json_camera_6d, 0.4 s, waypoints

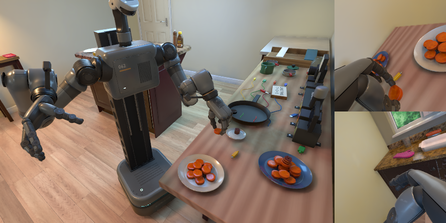R -279 60 465, 82 56 -11, -48 57 -66, 96, tips 17 -13 122, 29 106 123, 6 107 125, -18 107 121. L 221 73 760, 16 80 58, -59 -39 71, 16, tips 16 -23 124, 25 -68 125, 6 -44 66, -13 -41 59. Camera 576, -7 -84 -54
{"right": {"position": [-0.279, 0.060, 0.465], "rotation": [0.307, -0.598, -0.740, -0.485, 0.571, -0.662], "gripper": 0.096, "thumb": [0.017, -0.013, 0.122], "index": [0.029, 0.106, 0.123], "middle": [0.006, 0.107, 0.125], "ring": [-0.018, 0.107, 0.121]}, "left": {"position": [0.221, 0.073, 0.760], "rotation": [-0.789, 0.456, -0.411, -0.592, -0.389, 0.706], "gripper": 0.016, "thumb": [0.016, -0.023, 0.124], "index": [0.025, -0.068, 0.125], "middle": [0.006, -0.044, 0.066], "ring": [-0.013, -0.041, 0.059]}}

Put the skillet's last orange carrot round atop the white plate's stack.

{"right": {"position": [-0.280, 0.060, 0.465], "rotation": [0.307, -0.598, -0.741, -0.485, 0.571, -0.662], "gripper": 0.096, "thumb": [0.017, -0.013, 0.122], "index": [0.029, 0.106, 0.124], "middle": [0.006, 0.107, 0.125], "ring": [-0.018, 0.107, 0.121]}, "left": {"position": [0.148, 0.143, 0.668], "rotation": [-0.975, 0.220, -0.032, -0.144, -0.512, 0.847], "gripper": 0.002, "thumb": [0.017, -0.030, 0.123], "index": [0.025, -0.061, 0.124], "middle": [0.006, -0.044, 0.067], "ring": [-0.013, -0.041, 0.059]}}
